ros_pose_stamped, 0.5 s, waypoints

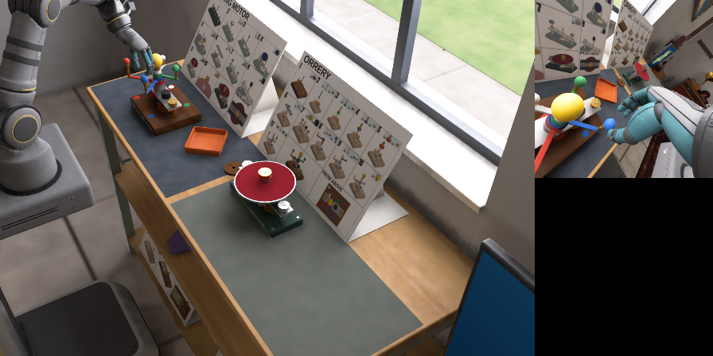R 433 186 188, 0 0 -100, 31 -95 0, 34, tips 13 16 105, 20 63 106, 5 62 105. Base. Camera 2 -1208 1043, 38 64 -66, 86 -51 0
pose: {position: {x: 0.4335, y: 0.1864, z: 0.1875}, orientation: {x: 0.987, y: 0.158, z: 0.002, w: 0.000}}
gripper: {position: 0.0339}
thumb: {thumb_x: 0.0129, thumb_y: 0.0161, thumb_z: 0.1049}
index: {index_x: 0.0199, index_y: 0.0628, index_z: 0.1056}
middle: {middle_x: 0.0052, middle_y: 0.0624, middle_z: 0.1052}
base: {forward: 0.0000, left: 0.0000, turn_left: 0.000}

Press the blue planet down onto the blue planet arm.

pose: {position: {x: 0.4326, y: 0.1833, z: 0.1741}, orientation: {x: 0.989, y: 0.147, z: 0.002, w: 0.001}}
gripper: {position: 0.0337}
thumb: {thumb_x: 0.0130, thumb_y: 0.0159, thumb_z: 0.1049}
index: {index_x: 0.0199, index_y: 0.0630, index_z: 0.1055}
middle: {middle_x: 0.0052, middle_y: 0.0625, middle_z: 0.1052}
base: {forward: -0.0001, left: 0.0002, turn_left: 0.000}
